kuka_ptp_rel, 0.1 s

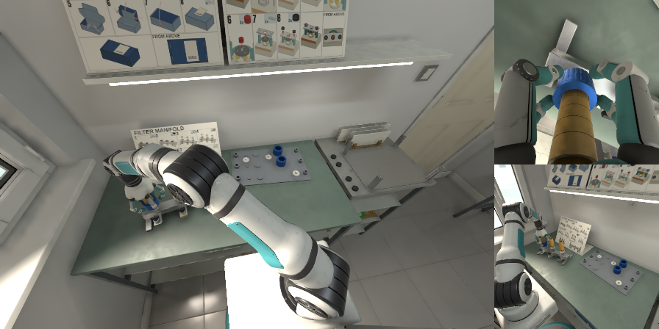R joints -51 50 69 0 61 158, 479 523 120, 0 0 -100, -29 -96 0, 66, tips 0 -42 147, 39 -13 147, 23 32 147, -24 33 146, -39 -13 147. Torso joints 713. Base. Camera 19 176 816, 65 -12 -75, -18 -98 0

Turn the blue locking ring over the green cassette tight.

PTP_REL {A1 -0.02, A2 0.01, A3 -0.13, A4 -0.03, A5 0.18, A6 -11.36}
GRIP(66.1)
